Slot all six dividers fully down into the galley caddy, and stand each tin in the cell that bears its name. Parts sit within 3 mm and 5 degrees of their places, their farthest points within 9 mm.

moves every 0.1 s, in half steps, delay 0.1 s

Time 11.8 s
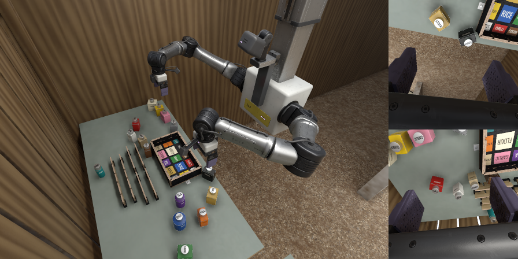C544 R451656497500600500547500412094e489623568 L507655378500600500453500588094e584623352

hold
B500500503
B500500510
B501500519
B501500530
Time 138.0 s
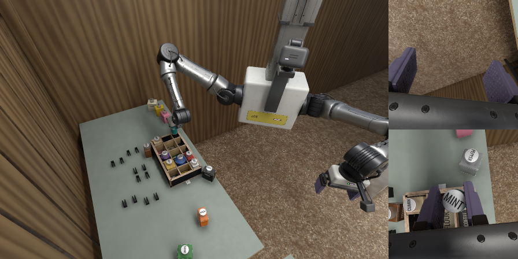C544 R468693471466571561587500548030e463610505 L617655339500600500403500524094e687624377

hold
R500500500
R500500500
R500502500
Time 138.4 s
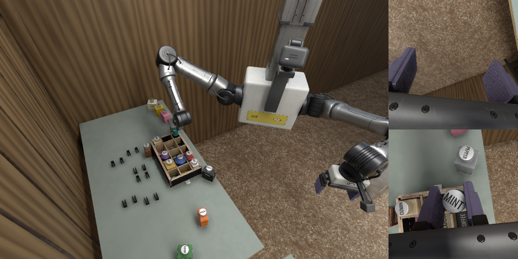C544 R469696472467571562589500546030e462613504 L617655339500600500403500524094e687624377

R500510500
R500518500501500498500
R499526498
R499532498
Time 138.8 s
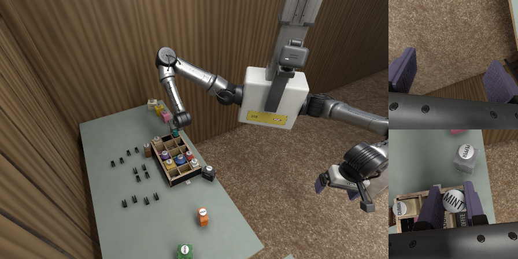C544 R469698472468571562589500546030e461614503 L617655339500600500403500524094e687624377

R500538500
R502540501
R502542501
R500538500
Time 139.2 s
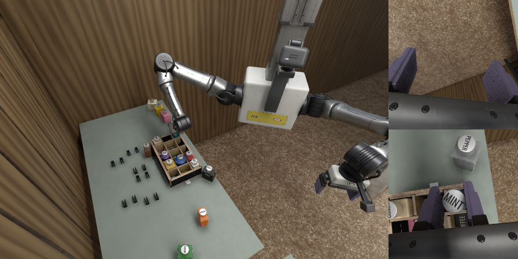C544 R468706472468571562589500546030e458621501 L617655339500600500403500524094e687624377

R498528499
R500516500500500500510
R500508500500500500508
hold
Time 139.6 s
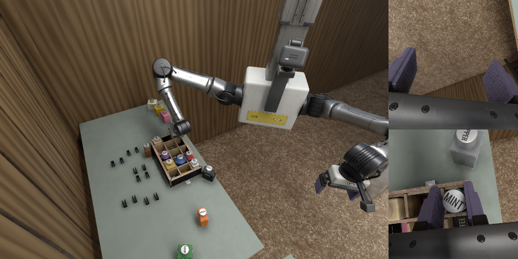C544 R468712472468571562589500546030e455628500 L617655339500600500403500524094e687624377

R500502500
hold
hold
hold
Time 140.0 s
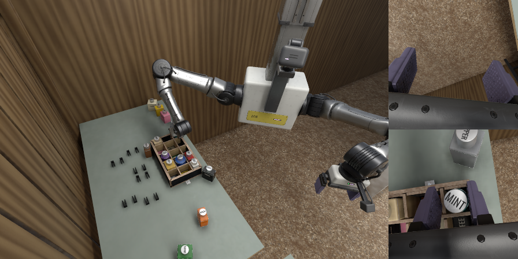C544 R468712472468571562589500546038e455628500 L617655339500600500403500524094e687624377

hold
R500472500
R500444500
R500432500
R500442500
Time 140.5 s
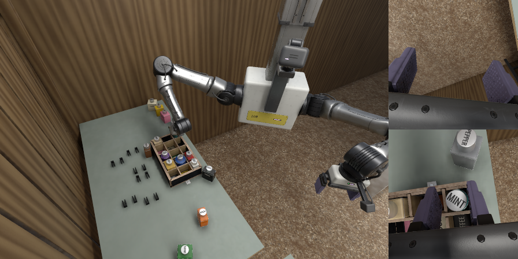C544 R469707472468571562589500546038e457622501 L617655339500600500403500524094e687624377

R500466500
R500488500
R500498500500500500500
R500500500
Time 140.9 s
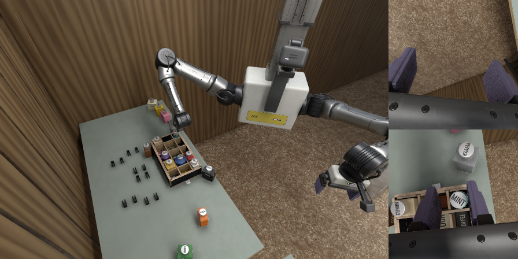C544 R469699472468572562589499546038e461615503 L617655339500600500403500524094e687624377

hold
B500500495
B500500486
B500500475
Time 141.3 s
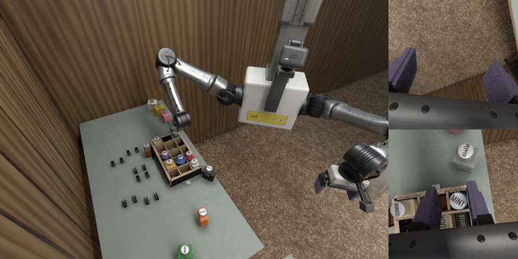C544 R469699473469572562589500545038e461615503 L616655338500600500403500525094e687624377

B500500466
B500500456
B500500447
B500500439
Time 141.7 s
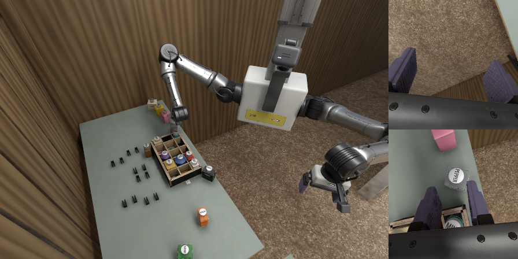C544 R468699488476572565594500535038e463615517 L600655338500600500406500535094e676624370

B500500433
B500500427
B500500423
B500500419
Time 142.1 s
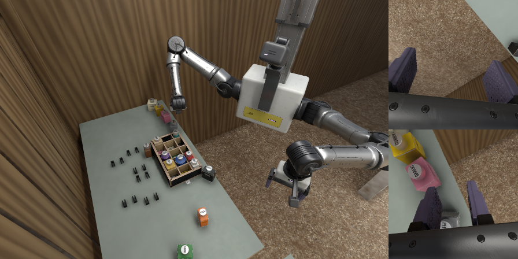C544 R471699515489572569599500516038e472615543 L570655342500600500415500553094e653624358

B500500417
B500500416
B500500418
B500500420
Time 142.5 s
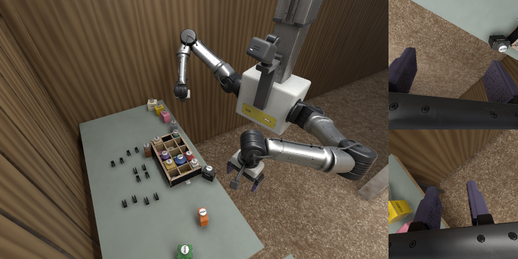C544 R483699545506572569600500492038e490615573 L537655354500600500430500572094e621624349

B500500423
B500500427
B500500433
B500500439
